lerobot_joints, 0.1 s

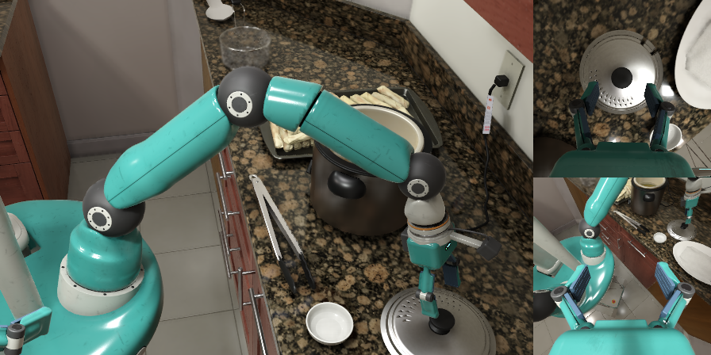R joints -14 7 86 39 97 87, 340 -52 391, -31 80 -52, 93 36 0, 96. L joints 30 27 75 -10 48 159, 554 516 102, 37 5 -93, 14 -99 0, 70. Torso joints 552. Camera 770 -96 866, -55 51 -66, 68 74 2
{"right_j1.pos": -13.6, "right_j2.pos": 6.7, "right_j3.pos": 86.4, "right_j4.pos": 39.1, "right_j5.pos": 97.2, "right_j6.pos": 87.5, "right_grip.pos": 100, "left_j1.pos": 29.8, "left_j2.pos": 27.0, "left_j3.pos": 75.0, "left_j4.pos": -10.4, "left_j5.pos": 48.2, "left_j6.pos": 159.5, "left_grip.pos": 73, "t1.pos": 552.1}

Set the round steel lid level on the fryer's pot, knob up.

{"right_j1.pos": -13.6, "right_j2.pos": 6.7, "right_j3.pos": 86.4, "right_j4.pos": 39.1, "right_j5.pos": 97.2, "right_j6.pos": 87.4, "right_grip.pos": 100, "left_j1.pos": 29.9, "left_j2.pos": 27.3, "left_j3.pos": 75.1, "left_j4.pos": -10.3, "left_j5.pos": 47.5, "left_j6.pos": 159.3, "left_grip.pos": 73, "t1.pos": 552.1}
